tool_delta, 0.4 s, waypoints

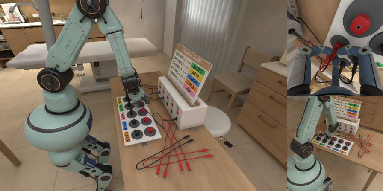R -39 568 756, 13 86 50, -95 25 -17, 17, tips 0 -17 132, 13 8 131, -14 10 132. Base. Camera 612, -1 57 82, 100 2 0

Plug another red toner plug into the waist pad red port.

R487493483500500500502t500500500i502501502m500500500 B500500500
